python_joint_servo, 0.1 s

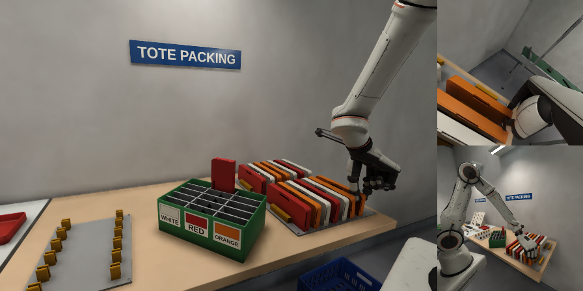R joints 39 17 130 -78 45 114, 342 -387 68, 0 -1 -100, -34 -94 1, 6, tips 21 46 177, 22 86 178, 9 62 105, -14 57 94, -30 56 84. Torso joints 542. Base. Camera 146 399 395, 74 -63 -24, -64 -77 2
arm.servo_j([0.686, 0.300, 2.271, -1.361, 0.789, 1.998])
arm.gripper.move(0.006)
arm.move_thumb(0.021, 0.046, 0.177)
arm.move_index(0.022, 0.086, 0.178)
arm.move_middle(0.009, 0.062, 0.105)
arm.move_ring(-0.014, 0.057, 0.094)
arm.move_little(-0.030, 0.056, 0.084)
torso.move(0.542)
base.move(0.000, 0.000, 0.000)

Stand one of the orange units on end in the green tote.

arm.gripper.move(0.000)
arm.move_thumb(0.022, 0.052, 0.175)
arm.move_index(0.023, 0.080, 0.176)
arm.move_middle(0.009, 0.061, 0.100)
arm.move_ring(-0.014, 0.057, 0.090)
arm.move_little(-0.030, 0.057, 0.081)
